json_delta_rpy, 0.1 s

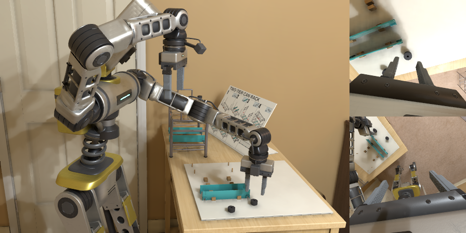R 326 -102 476, 0 0 -100, 0 -100 0, 110. L 578 110 73, 0 1 -100, 99 -11 0, 47. Base. Camera 656 -1127 742, -29 91 -31, 95 31 1

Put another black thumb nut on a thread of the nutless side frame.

{"left": {"position": {"x": -0.1, "y": 0.7, "z": -9.5}, "rotation": {"roll": 0.0, "pitch": 0.0, "yaw": 0.3}}}
